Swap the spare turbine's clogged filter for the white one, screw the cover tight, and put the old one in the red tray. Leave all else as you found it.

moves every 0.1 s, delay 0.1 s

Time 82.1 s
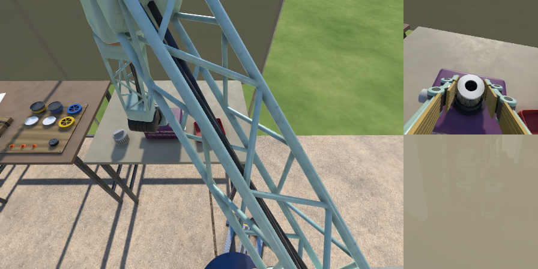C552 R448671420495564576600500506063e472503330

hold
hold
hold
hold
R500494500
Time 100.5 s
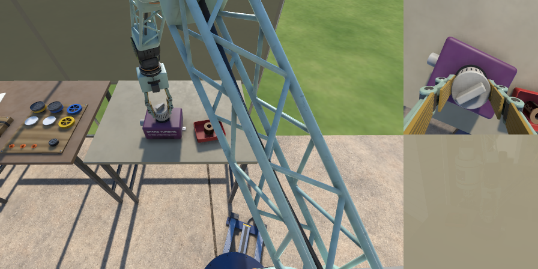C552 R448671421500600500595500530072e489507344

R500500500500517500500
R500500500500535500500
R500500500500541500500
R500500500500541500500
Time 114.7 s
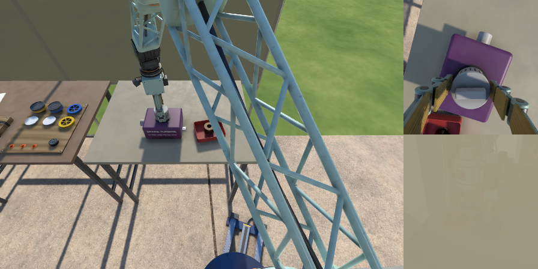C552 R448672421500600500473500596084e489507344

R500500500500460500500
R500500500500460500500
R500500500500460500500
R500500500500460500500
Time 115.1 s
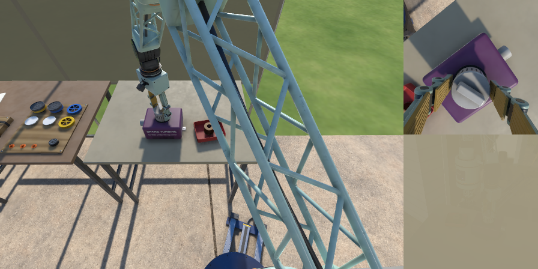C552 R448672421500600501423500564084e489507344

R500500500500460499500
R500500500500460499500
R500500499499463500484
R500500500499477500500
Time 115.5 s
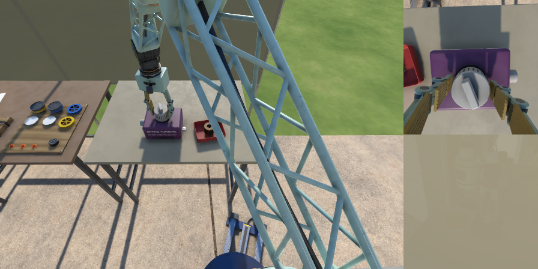C552 R448672421500600500400500510084e489507344

R500500501500492500500
hold
R500500500
hold
hold
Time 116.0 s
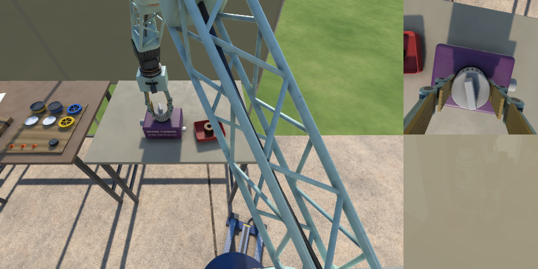C552 R448672421500600500400500496073e489507345

R500500500500500500490
hold
hold
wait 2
R500500500500517500500
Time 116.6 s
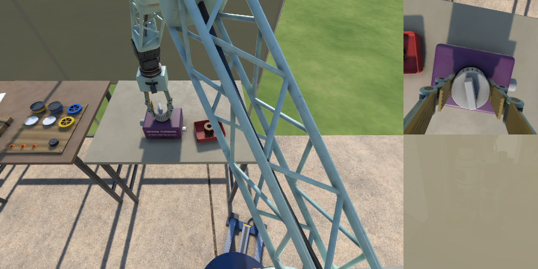C552 R448672421500600500400500496072e489507345

R500500500500534500500
R500501500500541500500
R500501500500540500500
R500501500500540500500
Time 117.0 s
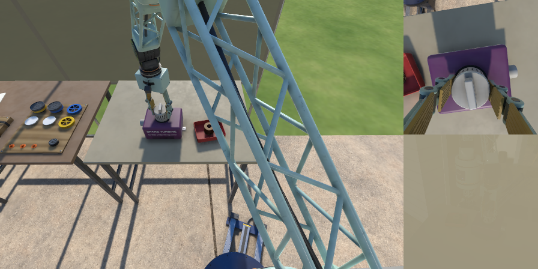C552 R448672421500600500407500536072e489508345

R500501500500540500500
R500501500500541500500
R500501500500536500500
R500500500500529500500
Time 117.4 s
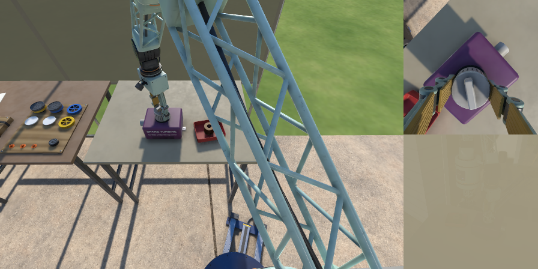C552 R448672421500600500444500583072e489508345

R500500500500524500500
R500500500500522500500
R500500500500522500500
R500500500500523500500
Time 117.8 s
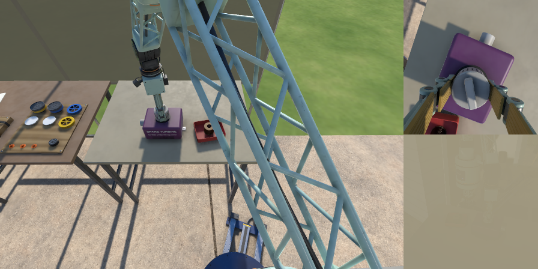C552 R448672421500600500479500598072e489508345

R500500500500523500500
R500500500500524500500
R500500500500525500500
R500500500500526499500
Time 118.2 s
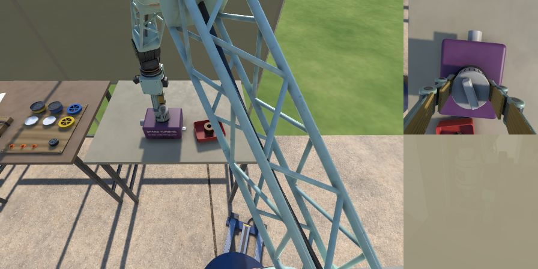C552 R448672421500600500509500600074e489507345

R500500500500521500500
hold
hold
hold
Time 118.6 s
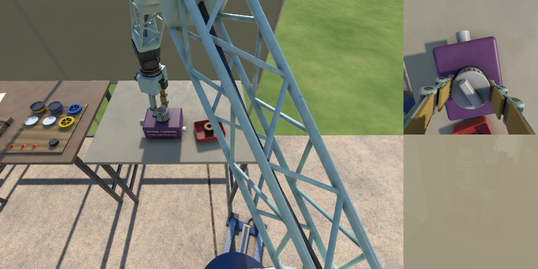C552 R448672421500600500532500595073e489508345

R500500500500504499513
hold
R500500500500504500500
hold
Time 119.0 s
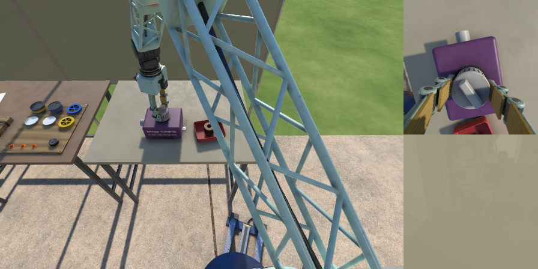C552 R448672421500600500534500594085e489508345

R500500500
hold
R500497500500500500504
R500491500
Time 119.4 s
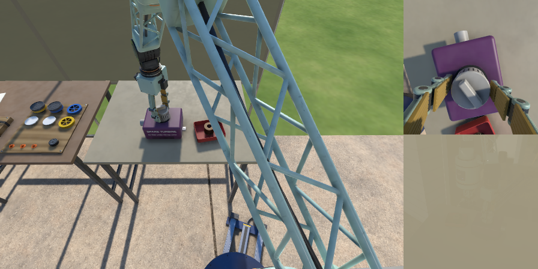C552 R448672421500600500535500594086e489508345

R500481500500500500510
R500469500
R502458496500500500518
R506449489500499500500
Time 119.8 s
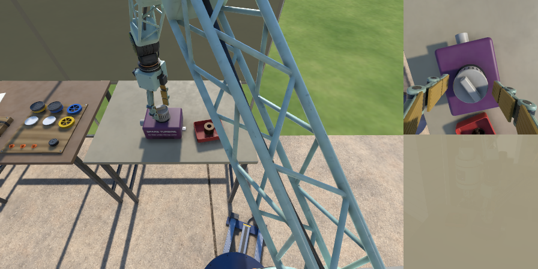C553 R448662420500600500535500594103e492500340

R510450481499498500518
R512460477499497499500
R511473480499498499505
R508484485
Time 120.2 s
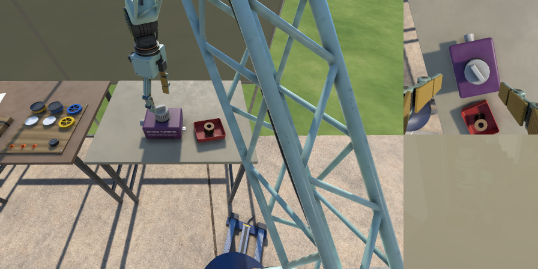C552 R452645414499600501533499594127e496488331

R505492492498499499500
R502498497
hold
hold
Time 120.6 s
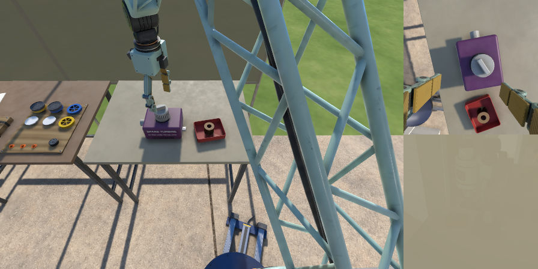C553 R454640410500600501531499595130e499483327

hold
hold
hold
hold
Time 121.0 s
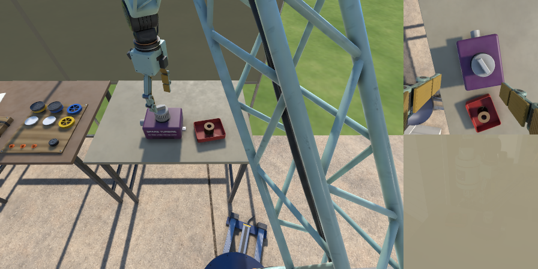C552 R454640410500600500531500595130e498484327

hold
hold
hold
hold
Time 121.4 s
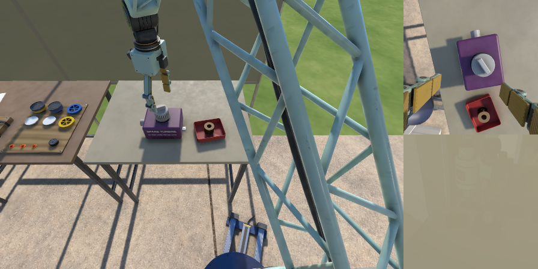C552 R454640410500600500531500595130e498484327

hold
hold
hold
hold
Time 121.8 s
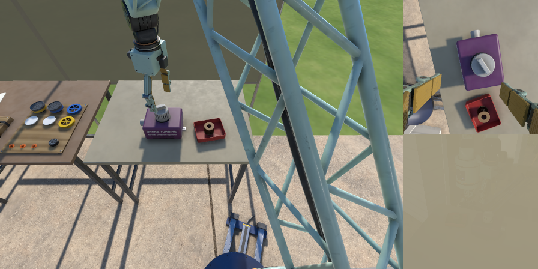C552 R454640410500600500531500595130e498484327

done
